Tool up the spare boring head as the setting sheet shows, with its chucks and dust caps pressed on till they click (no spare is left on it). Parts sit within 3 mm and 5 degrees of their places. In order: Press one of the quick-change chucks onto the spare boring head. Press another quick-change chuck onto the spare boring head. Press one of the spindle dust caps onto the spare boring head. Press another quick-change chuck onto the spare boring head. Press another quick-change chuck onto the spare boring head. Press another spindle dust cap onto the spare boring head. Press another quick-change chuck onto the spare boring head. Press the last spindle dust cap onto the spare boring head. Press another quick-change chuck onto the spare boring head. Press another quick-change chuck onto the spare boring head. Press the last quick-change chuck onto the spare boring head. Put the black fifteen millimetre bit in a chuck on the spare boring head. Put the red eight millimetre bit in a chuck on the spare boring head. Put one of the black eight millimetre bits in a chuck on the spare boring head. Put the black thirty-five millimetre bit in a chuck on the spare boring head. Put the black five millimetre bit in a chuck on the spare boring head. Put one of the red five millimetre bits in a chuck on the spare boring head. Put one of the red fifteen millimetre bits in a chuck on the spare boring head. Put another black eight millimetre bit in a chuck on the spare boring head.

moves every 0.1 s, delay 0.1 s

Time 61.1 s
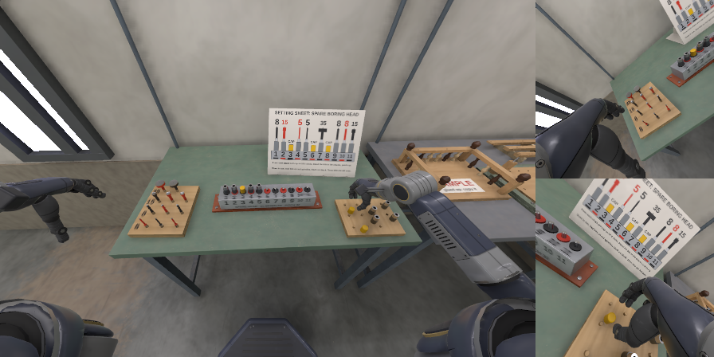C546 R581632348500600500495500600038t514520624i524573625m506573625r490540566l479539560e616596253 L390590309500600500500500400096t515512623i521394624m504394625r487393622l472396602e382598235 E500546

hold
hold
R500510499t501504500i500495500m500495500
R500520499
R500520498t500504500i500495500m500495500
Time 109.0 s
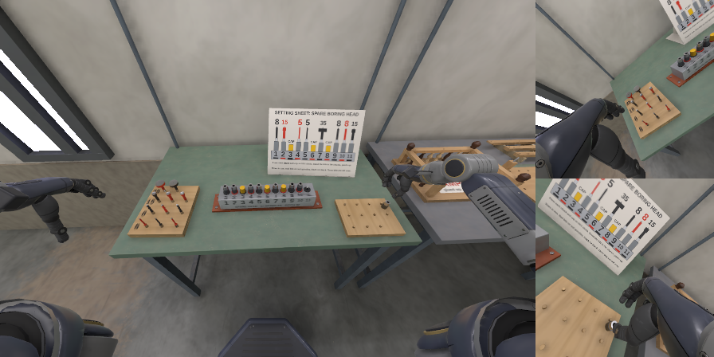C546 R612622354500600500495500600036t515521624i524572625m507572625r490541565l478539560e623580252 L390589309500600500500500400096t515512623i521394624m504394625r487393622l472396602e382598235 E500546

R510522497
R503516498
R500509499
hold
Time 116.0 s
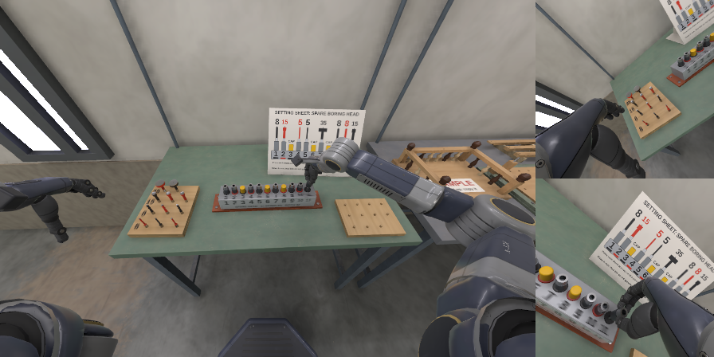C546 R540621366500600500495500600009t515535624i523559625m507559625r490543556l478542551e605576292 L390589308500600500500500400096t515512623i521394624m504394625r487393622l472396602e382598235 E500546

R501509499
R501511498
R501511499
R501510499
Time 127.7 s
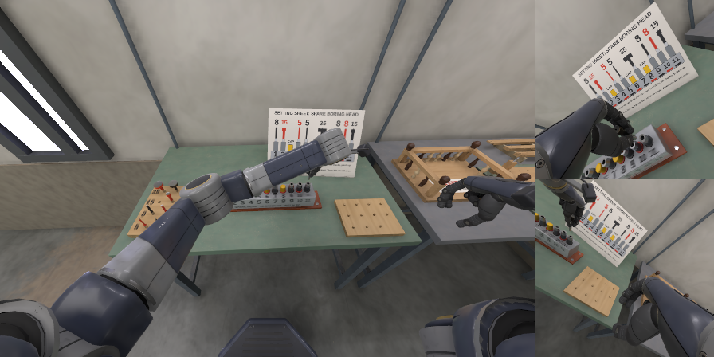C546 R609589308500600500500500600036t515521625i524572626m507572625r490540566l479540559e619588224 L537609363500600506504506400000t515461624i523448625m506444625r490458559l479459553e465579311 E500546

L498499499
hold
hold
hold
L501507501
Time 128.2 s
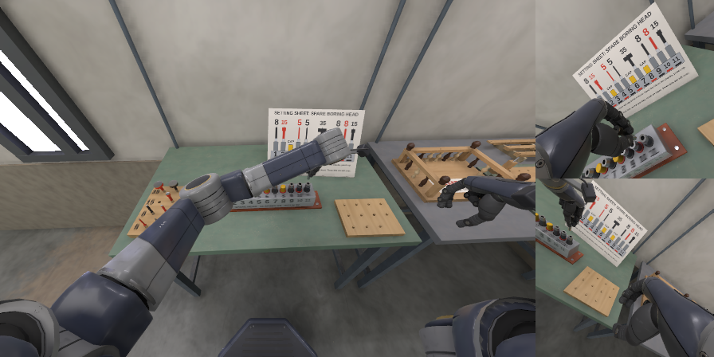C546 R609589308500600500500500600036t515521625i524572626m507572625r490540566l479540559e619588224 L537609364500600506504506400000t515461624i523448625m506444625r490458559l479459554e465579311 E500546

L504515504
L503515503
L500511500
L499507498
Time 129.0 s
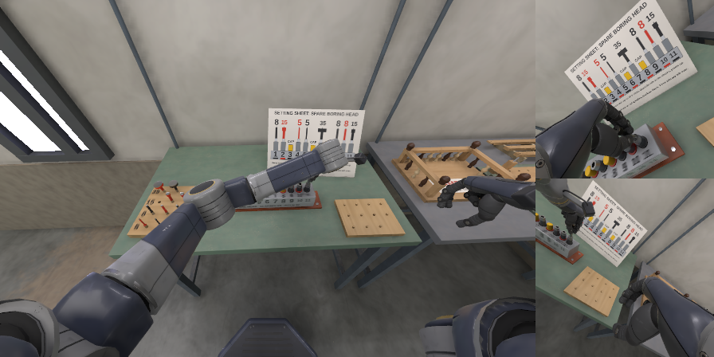C546 R609589308500600500500500600036t515521625i524572626m507572625r490540566l479540559e619588224 L539617365500600506504506400000t515461624i523448625m506444625r490458559l479459554e466583310 E500546

hold
hold
L499503498
L499507498
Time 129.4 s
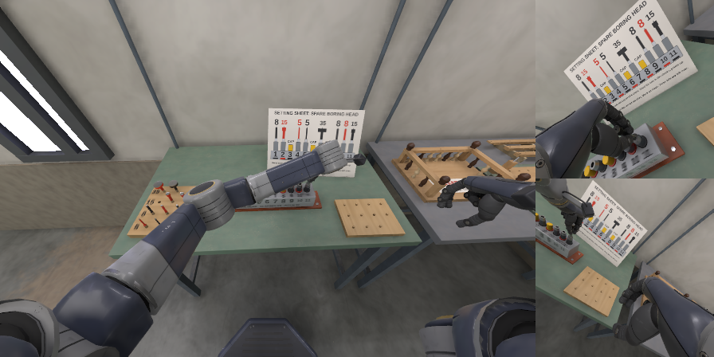C546 R609589308500600500500500600036t515521625i524572626m507572625r490540566l479540559e618588224 L539618365500600506504506400000t515461624i523448625m506444625r490458559l479459554e466583310 E500546

L499506499
hold
hold
hold
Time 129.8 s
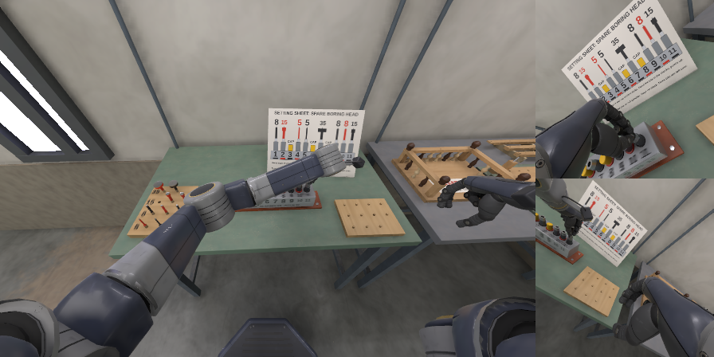C546 R609589308500600500500500600036t515521625i524572626m507572625r490540566l479540559e618588224 L539620365500600506504506400000t515461624i523448625m506444625r490458559l479459554e465584309 E500546

Lt499498499i500500499m500502499
L499499499t501500500i500501500m500501500
Lt500501500i500498500m500498500
Lt500503500i500497500m500497500
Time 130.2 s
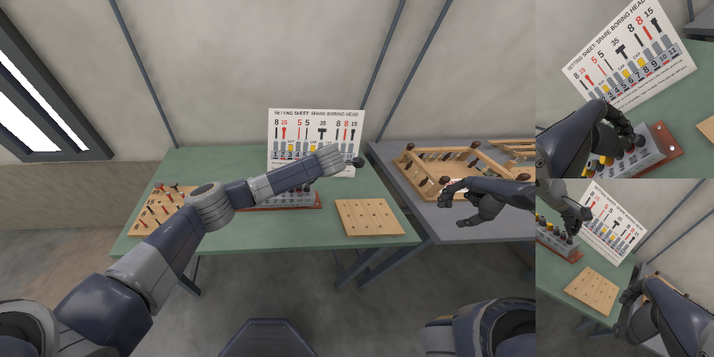C546 R609589308500600500500500600036t515521625i524572626m507572625r490540566l479540559e618588224 L539620365500600506504506400002t516462624i524448625m506443625r490458559l479459554e466584310 E500546

L499498499t499504500i500495500m500496500
L499497499t500508500i500489500m500492500r500501502l500501501
Lt500512500i500485500m500488500r500500502l500500502
L499498498t500510500m500491500r500500502l500500503
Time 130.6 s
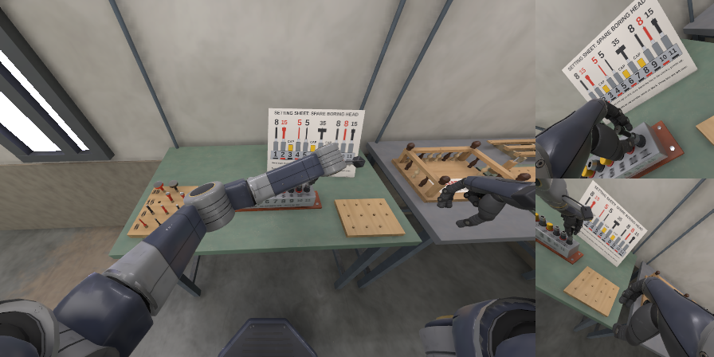C546 R609589308500600500500500600036t515521625i524572626m507572625r490540566l479540559e618588224 L539619365500600506504506400016t515468624i523439625m506436625r490459560l479460554e466584310 E500546

L499497499r500500502l500500503
L499496499
L497491499r499500502l500500502e500493503
L495485498r499500502l500500501
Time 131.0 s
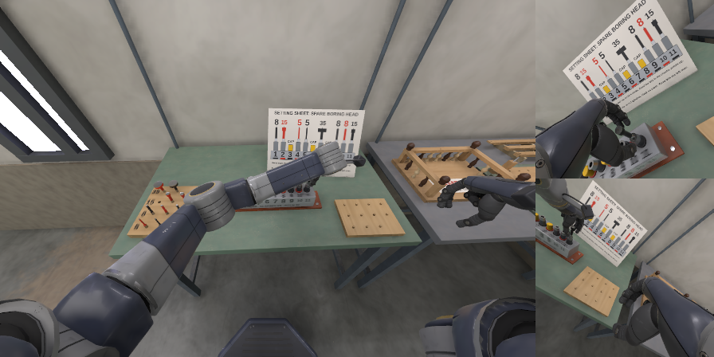C546 R609589308500600500500500600036t515521625i524572626m507572625r490540566l479540559e618588224 L539618365500600506504506400032t515476624i523430625m506429625r490459563l478460557e466584310 E500546

L491476498r500500502
L486469497l500501501
L471474495r500501501
L457484493r500501501e465502506
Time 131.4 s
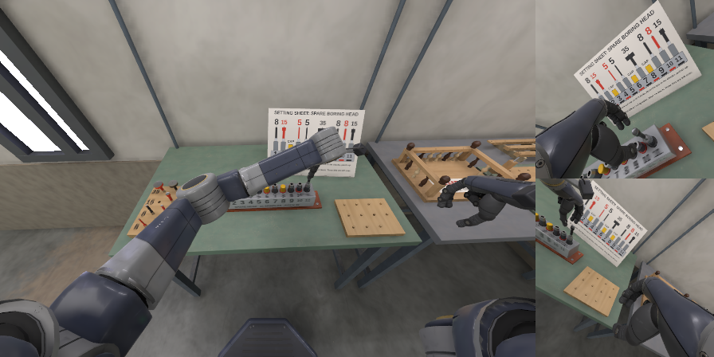C546 R609589308500600500500500600036t515521625i524572626m507572625r490540566l479540559e618588224 L534607364500600507504507400032t515477624i523430625m506429625r490459565l478460559e463580312 E500546

L448494492r500501501e456510502
L446502491e454515497
L446505491499500500500e454515493
L447506491498501501500e456514490
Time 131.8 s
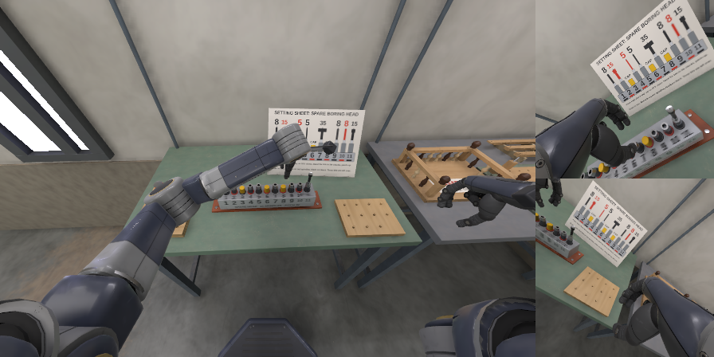C546 R609589308500600500500500600036t515521625i524572626m507572625r490540566l479540559e619588224 L512605361500600507504507400032t515477624i523430625m506429625r490460566l478461559e444584312 E500546

L447505491e457515486
L447505491e457515482
L447505491499501500500e458513479
L447505492498501500500e460513476
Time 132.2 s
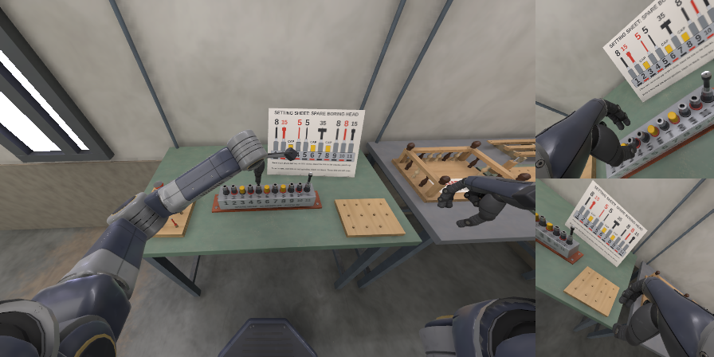C546 R609589308500600500500500600036t515521625i524572626m507572625r490540566l479540559e619588224 L488608358500600505503505400032t515477624i523430625m506429625r490460566l478461559e424591306 E500546

L447505492e463512473
L447505491
L447504491499501500500
L447504491498501500500
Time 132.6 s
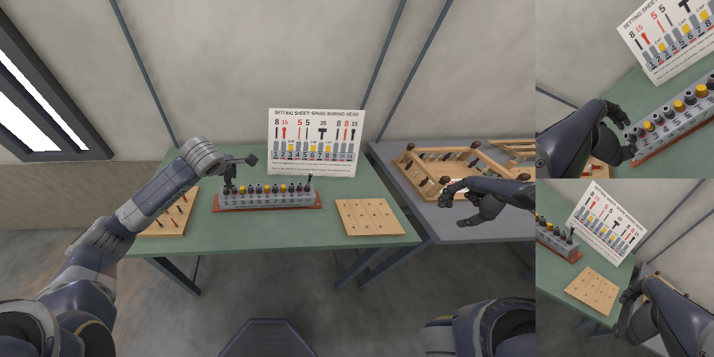C546 R610589308500600500500500600036t515521625i524572626m507572625r490540566l479540559e619588224 L465610354500600504502504400032t515477624i523430625m506429625r490460566l478461559e407597294 E500546

L447505491e474508465
L448505492499501500500e476506464
L448505492e481507465
L447504491e486507466
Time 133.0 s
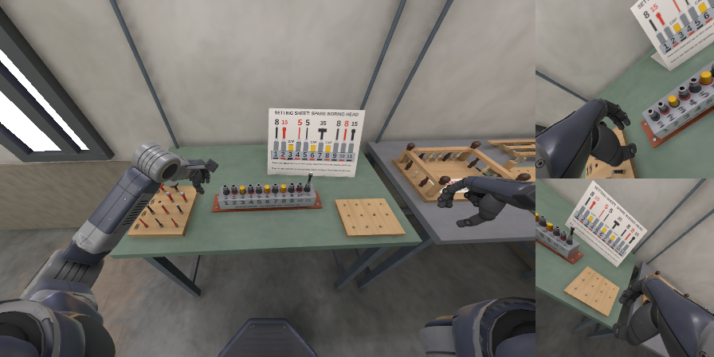C546 R610589308500600500500500600036t515521625i524572626m507572625r490540566l479540559e619588224 L442612351500600502501502400032t515477624i523430625m506429625r490460566l478461559e395601277 E500546

L447504491499501501500e487505467
L448505492e489503470
L448506491499500500500e492503472
L450508491e495503474
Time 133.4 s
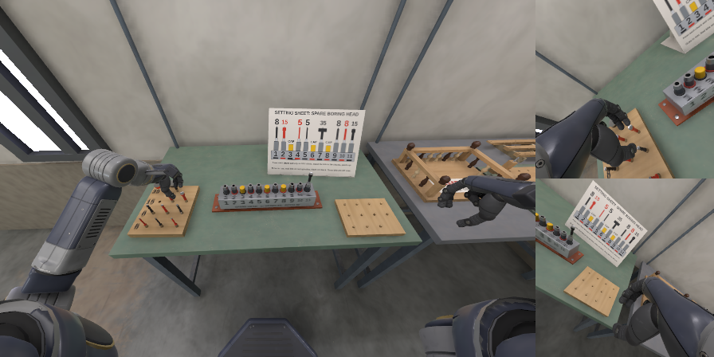C546 R610588308500600500500500600036t515521625i524572626m507572625r490540566l479540559e619588224 L418615348500600501500501400032t515477624i523430625m506429625r490460566l478461559e389604262 E500546

L461516493
L473524495
L486523497
L495517499
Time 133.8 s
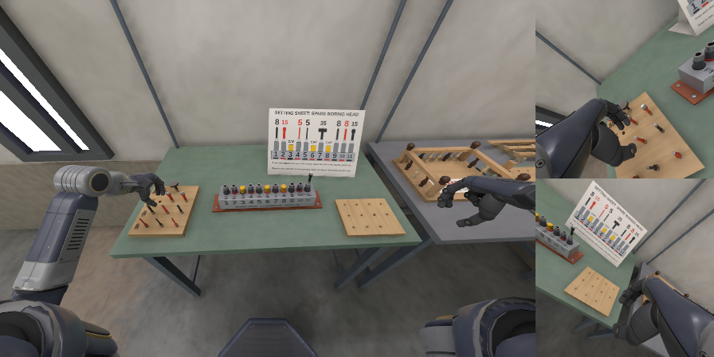C546 R610589308500600500500500600036t515521625i524572626m507572625r490540566l479540559e619588224 L403623345500600500500500400032t515477624i523430625m506429625r490460566l478461559e389607252 E500546

L499509499
L500502499
hold
L500499499
L500501499t500495500i500503500m500504500
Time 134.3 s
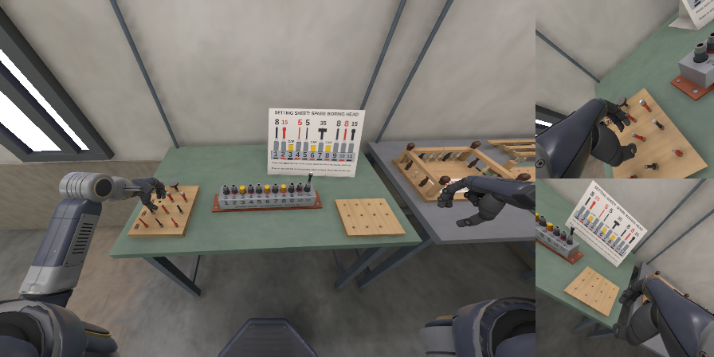C546 R610589308500600500500500600036t515521625i524572626m507572625r490540566l479540559e619588224 L402626345500600500500500400032t515477624i523430625m506429625r490460566l478461559e391610250 E500546

L501512500i500504500m500505500
L501523501t500495500m500505500
L501527501500501500500t500495500i500504500m500505500
L500526500i500504500m500505500e508508493
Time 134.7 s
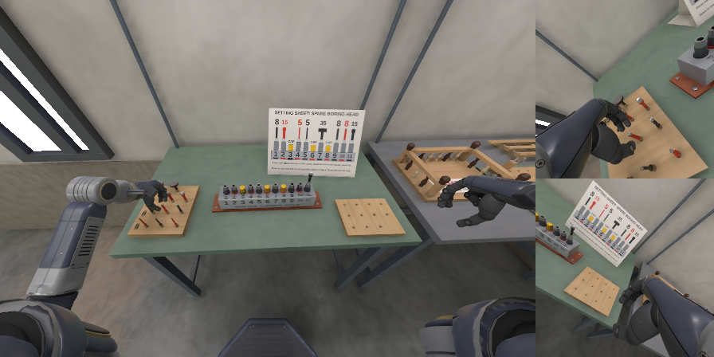C546 R610589308500600500500500600036t515521625i524572626m507572625r490540566l479540559e619588224 L403632346500600500500500400023t515472624i523433625m506434625r490460566l478461559e393612249 E500546

L500521499500500500500t500496500i500504500m500505500
L500514498t500496500i500504500m500505500
L500509498t500495500i500504500m500505500
L500505499t499495500i500504500m500505500
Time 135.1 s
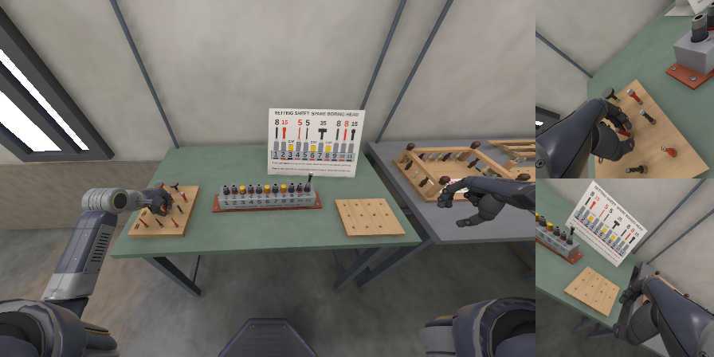C546 R610589308500600500500500600036t515521625i524572626m507572625r490540566l479540559e619588224 L403641346500600500499500400013t516467625i523438625m506440625r490460566l478461559e396616247 E500546

L499502500t499495500i500504500m500505500
Lt500495500i500504500m500505500
L500499499i500504500m500505500
Lt500497499i500501500m500501499
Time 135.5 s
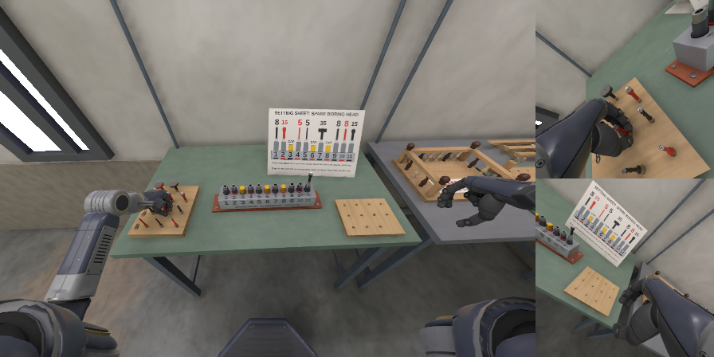C546 R610589308500600500500500600036t515521625i524572626m507572625r490540566l479540559e619588224 L403643346500600500499500400003t515462625i524443625m506446626r490460566l478461559e397616246 E500546

Lt501493497i499502499m500502498r500500499l501500499
Lt501491497i499503499m500502498r500500497l501500497
Li499505498m500503498
Li499506498m500503499r500500497l501500497
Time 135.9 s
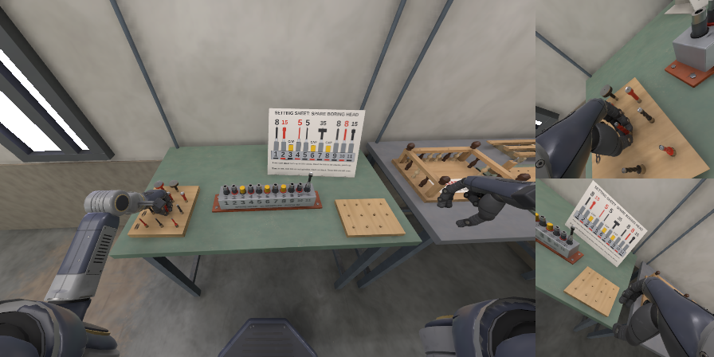C546 R610589308500600500500500600036t515521625i524572626m507572625r490540566l479540559e619588224 L403643346500600500499500400000t515460624i524442626m506448625r490460565l479461558e397616246 E500546

Lt500496499i499505498m500501500r500500497
Ll500499498
Lr500499498
hold
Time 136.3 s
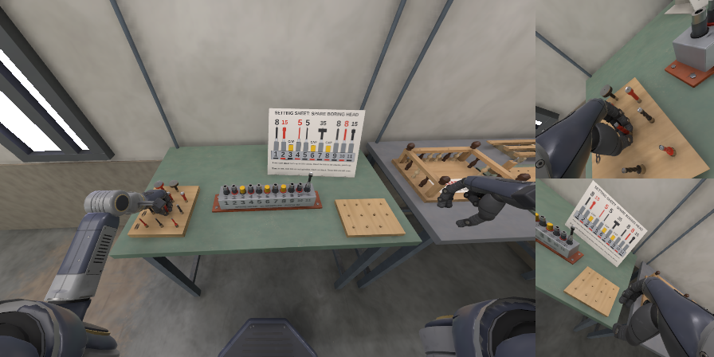C546 R610589308500600500500500600036t515521625i524572626m507572625r490540566l479540559e619588224 L403643346500600500499500400000t515460624i524443625m506448625r490460561l479460555e397616246 E500546

hold
L501492499
L501484499
L500474500
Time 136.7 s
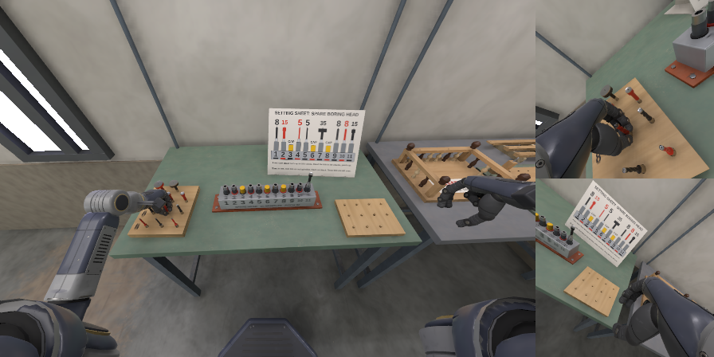C546 R610589308500600500500500600036t515521625i524572626m507572625r490540566l479540559e619588224 L403642346500600500499500400000t515460624i524443625m506448625r490459560l479460554e397616246 E500546

L500465499
L501456499e481479513
L503452499e480475516
L513454501e485476520
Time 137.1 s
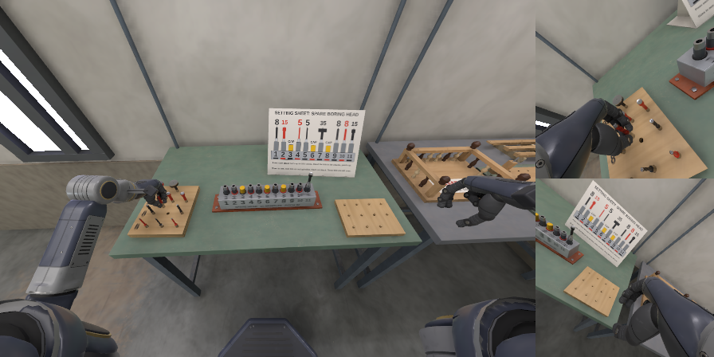C546 R610589308500600500500500600036t515521625i524572626m507572625r490540566l479540559e619588224 L403627346500600500499500400000t515460624i524443625m506448625r490459560l479460554e391610251 E500546

L524461503e491480524
L536474504501499500500e497487525
L545487505e503493526
L549495506t502494498r500499500e508496527
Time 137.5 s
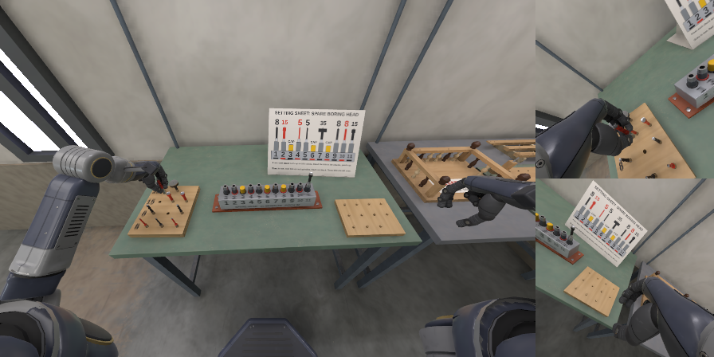C546 R610589308500600500500500600036t515521625i524572626m507572625r490540566l479540559e619588224 L413610347500600501500501400000t514460624i524443625m506448625r490459560l479460554e387601261 E500546

L549498506i499505498r500499499e510497528
L549500506501499500500e513497530
L549500505e515496531
L549499505t501495499i499505499e518494533
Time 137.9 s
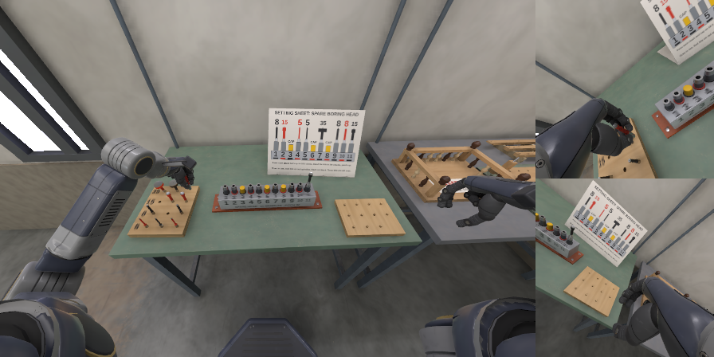C546 R610589308500600500500500600036t515521625i524572626m507572625r490540566l479540559e619588224 L435609350500600502501502400000t515460624i524443625m506448625r490458559l479460554e391599273 E500546

L549499506501500499500e521494533
L549500506501499499500e524494532
L549500505501499500500e527492532
L549499505e530491531
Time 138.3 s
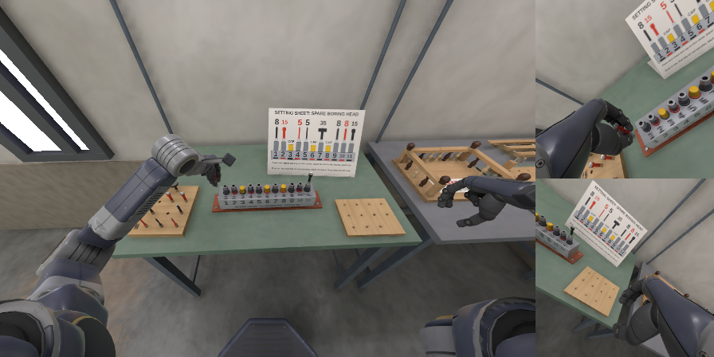C546 R610589308500600500500500600036t515521625i524572626m507572625r490540566l479540559e619588224 L458609353500600502502502400000t515460625i524443626m506448625r490458559l479460554e400597288 E500546

L548499506501500500500e532492529
L549499506502499500500e534491527
L549500505e537491524
L548499505e538491521
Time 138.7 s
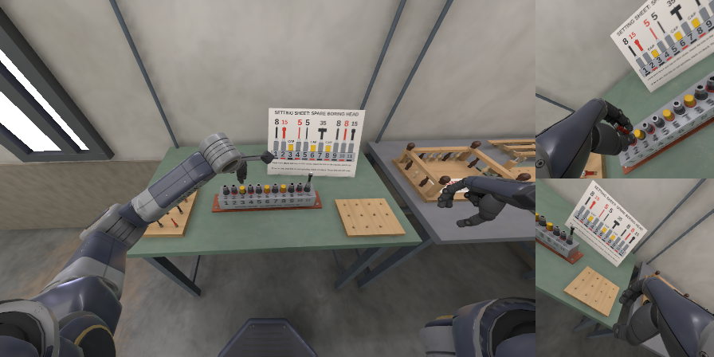C546 R610589308500600500500500600036t515521625i524572626m507572625r490540566l479540559e619588224 L480609356499600504503504400000t515460625i524443626m506448625r490458559l479460554e415592301 E500546

L548499506501500499500e539491518
L548499506e542489516
L548499505501499499500e542489513
L548499505t502493498e543488510
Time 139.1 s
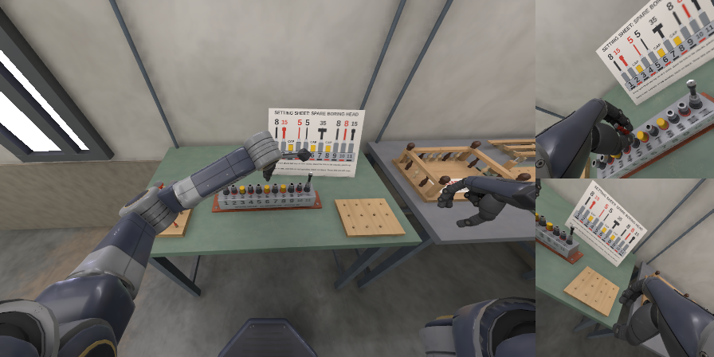C546 R610589308500600500500500600036t515521625i524572626m507572625r490540566l479540559e619588224 L502609359500600505504505400000t515460625i524443626m506448625r490458559l479460554e432588310 E500546

L547500505501500500500i498506497l500500499e543488506
L541500505i498505498e538489503
L532501504i499506498
L521503502501500499500t501493497i499506498r499499499l500499499
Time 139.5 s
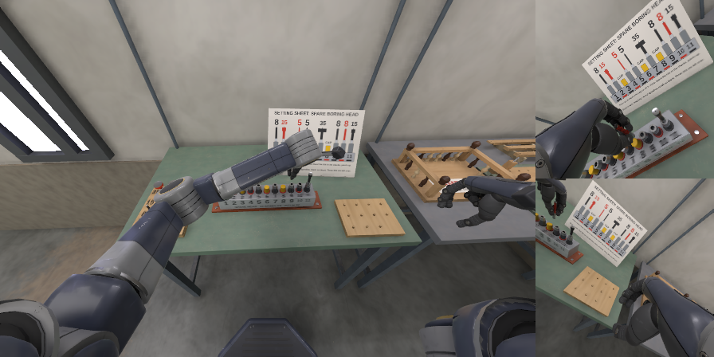C546 R609589308500600500500500600036t515521625i524572626m507572625r490540566l479540559e618588224 L523609362499600505504505400000t515460625i524443625m506448625r490458559l478460553e451583313 E500546

L511504500t501494498
L504503499t501495498i499505498
Ll501500501
L499499499r500501501l501501501
